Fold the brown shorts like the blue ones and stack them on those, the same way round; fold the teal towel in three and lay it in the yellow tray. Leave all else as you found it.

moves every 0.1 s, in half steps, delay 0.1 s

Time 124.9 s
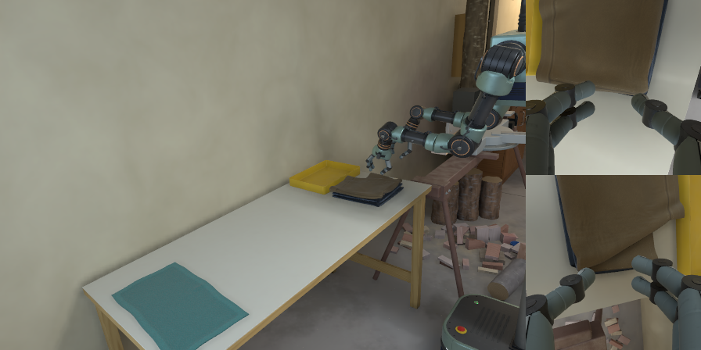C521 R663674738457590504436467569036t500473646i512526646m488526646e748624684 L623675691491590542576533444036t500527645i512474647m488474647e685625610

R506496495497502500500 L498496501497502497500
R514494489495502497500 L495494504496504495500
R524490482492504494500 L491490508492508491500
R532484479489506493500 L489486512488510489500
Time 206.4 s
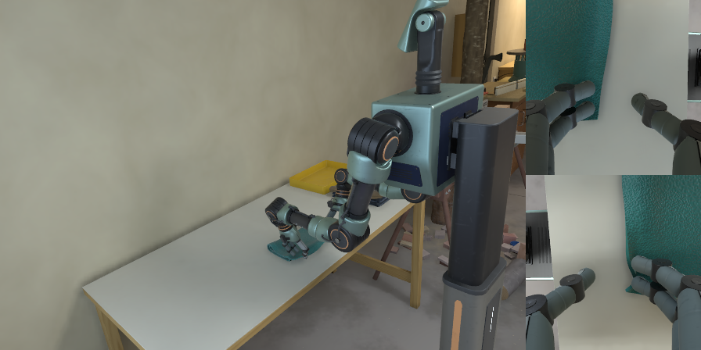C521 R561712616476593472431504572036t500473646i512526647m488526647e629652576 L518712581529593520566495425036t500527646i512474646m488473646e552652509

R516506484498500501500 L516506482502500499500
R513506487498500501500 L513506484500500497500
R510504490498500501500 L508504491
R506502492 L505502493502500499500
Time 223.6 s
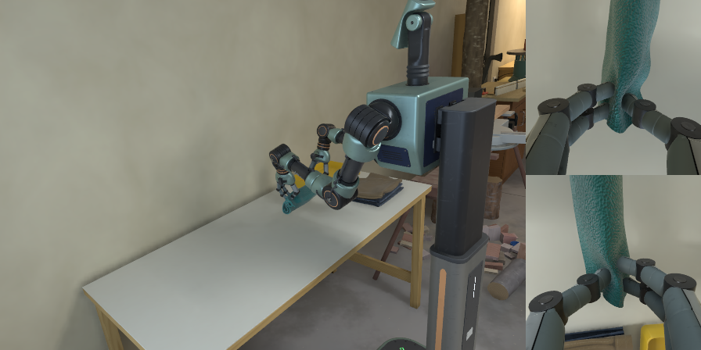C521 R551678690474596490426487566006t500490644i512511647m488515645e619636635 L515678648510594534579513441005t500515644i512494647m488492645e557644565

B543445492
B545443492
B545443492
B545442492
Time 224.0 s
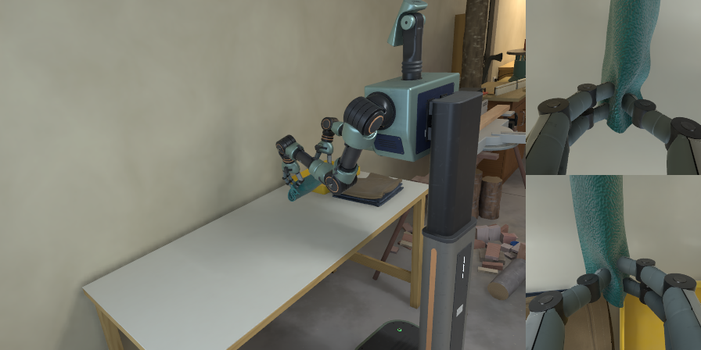C521 R560678722474596491427487567006t500490644i512511647m488515645e627636665 L523678680510594534578514439005t500515644i512494647m488492645e563644595

B546441492
B545443492
B543445492
B542446492
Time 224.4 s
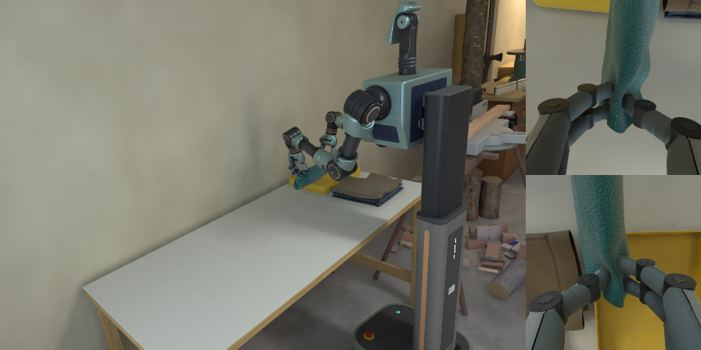C521 R571678754474596491429487569006t500490644i512511647m488515645e636636695 L533678714511594533576513437005t500515644i512494647m488492645e570644628

B541448493
B539451494
B536454494
B533458494
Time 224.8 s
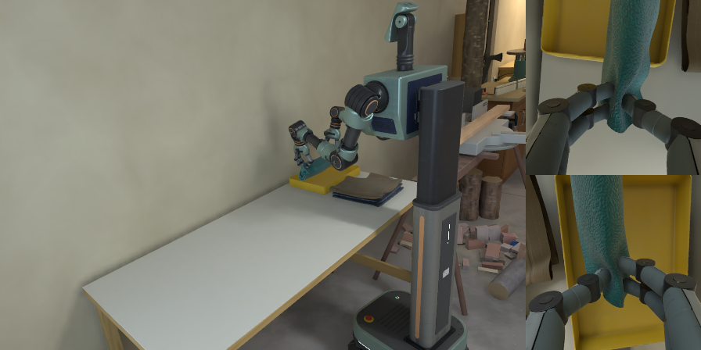C521 R581678783473596492430487570006t500490644i512511647m488515645e645636723 L542678743512594533575513436005t500515644i512494647m488492645e578644657

B530462494
B526467495
B522472496
B518477497
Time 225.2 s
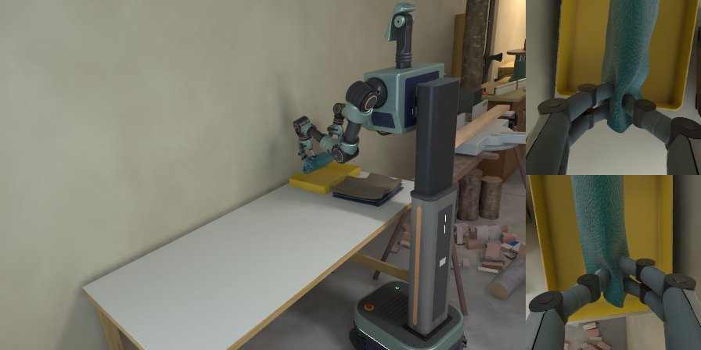C521 R589678803473596492431487571006t500490644i512511647m488515645e652636743 L549678764512594533574513434005t500515644i512494647m488492645e584644678

B514483498
B509488498
B505494499
hold
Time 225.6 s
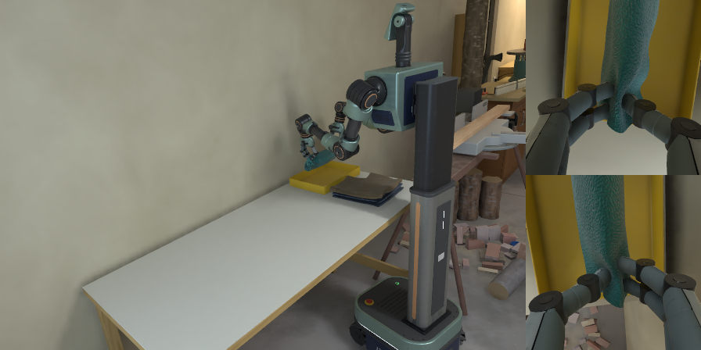C521 R592678812473596492432487572006t500490644i512511647m488515645e656636753 L552678773512594533574513434005t500515644i512494647m488492645e587644688

hold
hold
hold
hold
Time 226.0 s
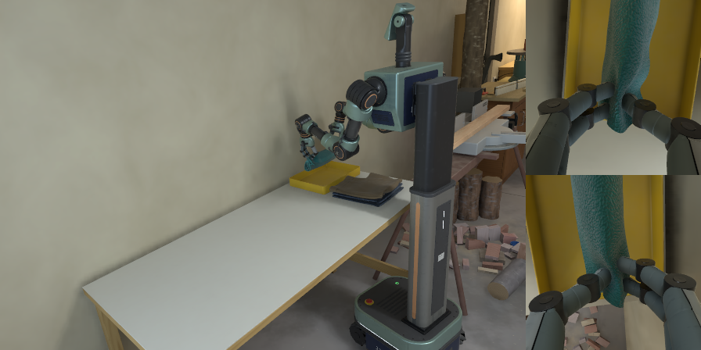C521 R591678811473596493432487572006t500490644i512511647m488515645e656636754 L551678772512594533574513434005t500515644i512494647m488492645e587644689

hold
hold
hold
hold
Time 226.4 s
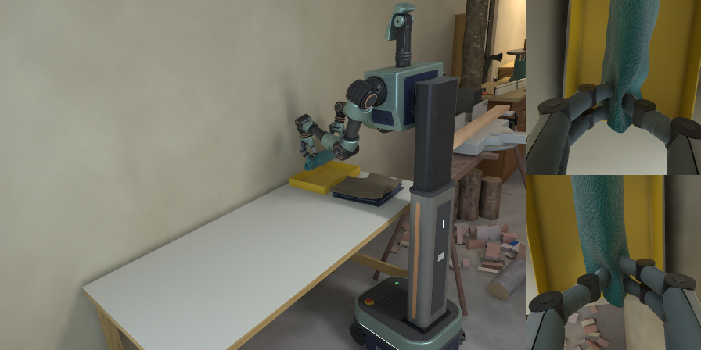C521 R592678812473596492432487572006t500490644i512511647m488515645e656636754 L552678773512594533574513434005t500515644i512494647m488492645e587644689

hold
R500500500 L500500500
R501502502 L498502501
R500506503501500502500 L498506504501500502500
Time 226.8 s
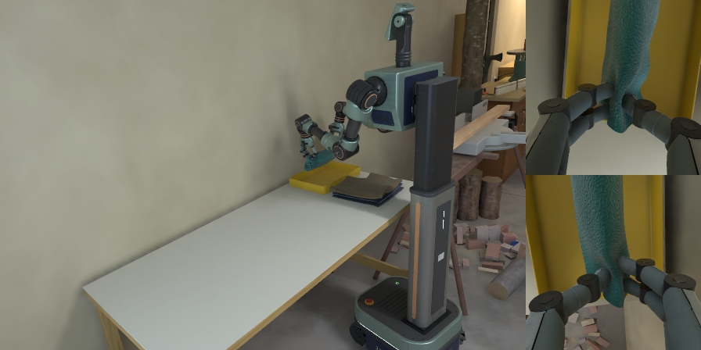C521 R591678812473596492432487572006t500490644i512511647m488515645e656636754 L551678773512594533574513434005t500515644i512494647m488492645e587644689

R498512504503502503500 L497512505
R498518507 L497518505504500502500
R495522509503502503500 L494520508504500502500
R493524511505502503500 L495526509504498502500
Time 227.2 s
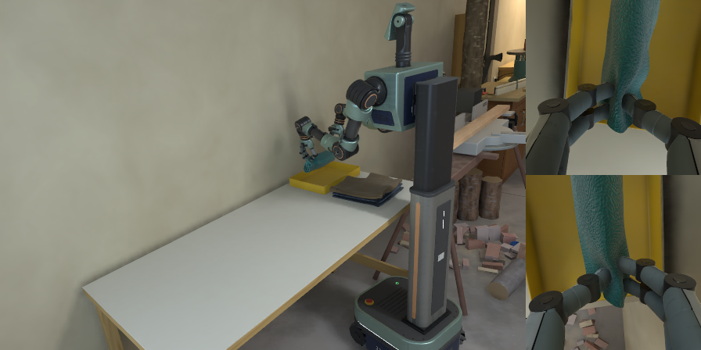C521 R591682813472596494432485572006t500490644i512511647m488515645e656636754 L551682775511593534574515434005t500515644i512494647m488492645e586644689

R495528509505502503500 L493528511505498503500
R495530507i500473486 L495530507505498503500
R497528505503502503500 L495528507
R497528505505502503500 L495530504504500502500
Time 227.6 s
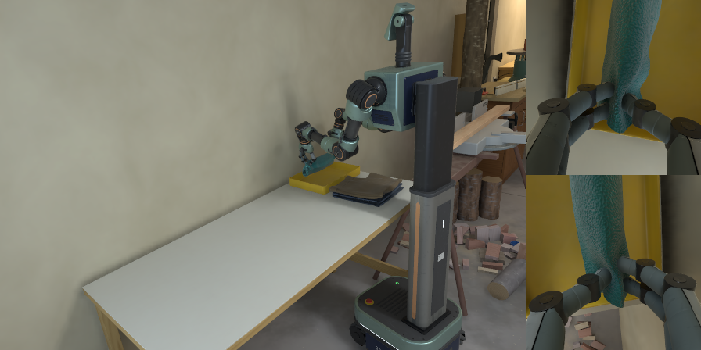C521 R589688816470595496433482572006t500490644i512511647m488515645e656636755 L549688777509592537575518436005t500515644i512494647m488492645e586644688

R497532503505502503500 L495532504504500505500
R496532501 L497532503
R498532501504500502500 L498532501503498503500
R498528501 L497530500503498503500
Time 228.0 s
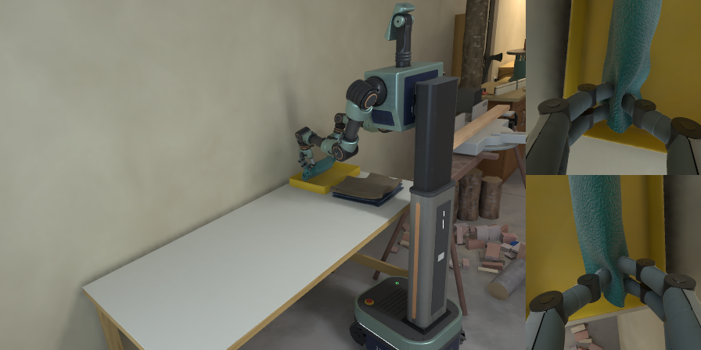C521 R588696817468595499434479572006t500491644i512511647m488515645e657636755 L548695778507592539574521436005t500515644i512494647m488492645e585645688

R500530497503502500500 L500530497
R506526492 L506526492498502501500
R514526486499500498500 L514526486496502498500
R519522482496498495500 L520524481497502497500
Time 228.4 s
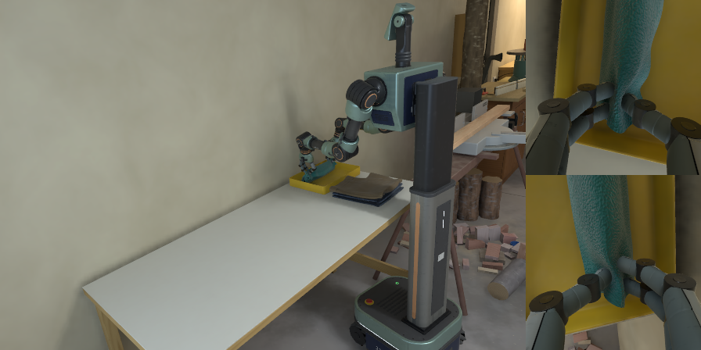C521 R589702816468595501435478572006t500491644i512512647m488515645e657636754 L548702778506592538574521436005t500515644i512494647m488492645e586645687

R520520481496498495500 L522522479496502495500
R523518478495498494500 L521518478495502494500
R525518477494498492500 L522518477494504492500
R522516479494498492500 L521518478492504494500
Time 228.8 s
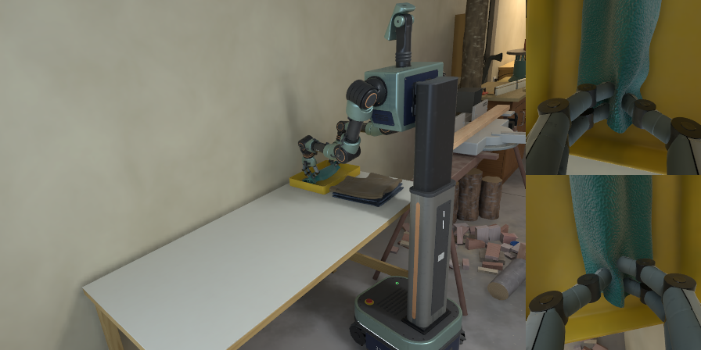C521 R593707812472596497433483572006t500490644i512511647m488515645e659638753 L553707774511593535574516435005t500515644i512494647m488492645e587646685

R519518479492498494500 L517518480492504494500
R514520486494498492500 L514518486492504494500
R508520491495498491500 L508520491493504495500
R502518496496498493500 L503518497495504497500
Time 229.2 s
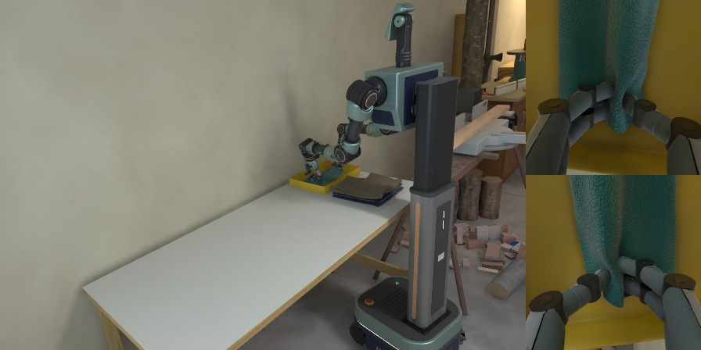C521 R596712809478597492431490571006t500490644i512511647m488515645e659639753 L556712770516594529573509432005t500516644i512494647m488492645e587647684

R500516497496500495500 L500518497495502497500
R503510497497500497500 L500512497
R503506497 L500508497
hold
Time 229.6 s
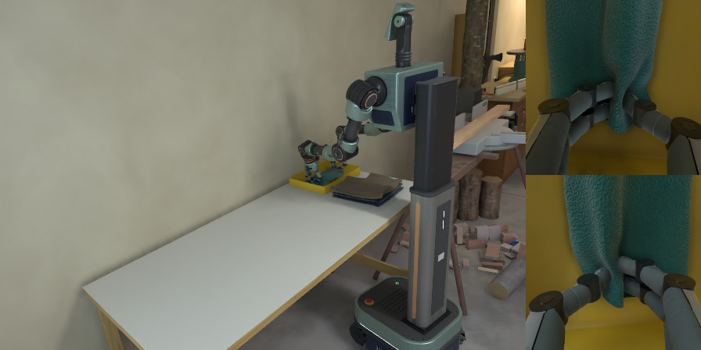C521 R596715808481598489430494571006t500490644i512511646m488515645e657635755 L556715770518595526572505431005t500516644i512494646m488493645e585645686

L500502497497502500500
hold
L500504497500500500500
hold
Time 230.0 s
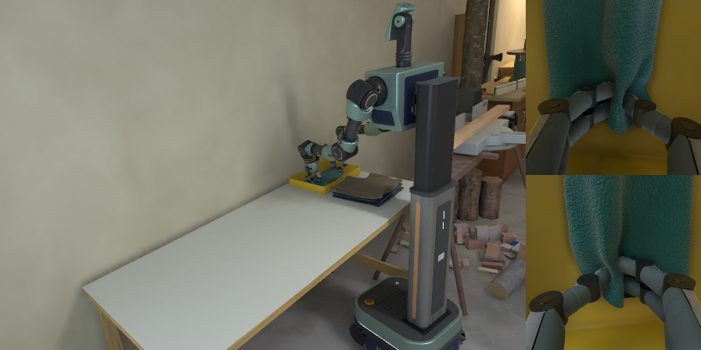C521 R596715808481598489430494571006t500490644i512511646m488515645e656635756 L556715770518595525572505431005t500516644i512494646m488493645e585645687

hold
Rt500528482i500474487m500480491 L500502497i500525486
Rt500517490i500485492m500489495 Lt500482491i500513492m500510495
Rt500493499i500507499m500506500 Lt500503499i500490499m500489501
Rt500476501i500522500m500519501 Lt500518502i500475501m500474502
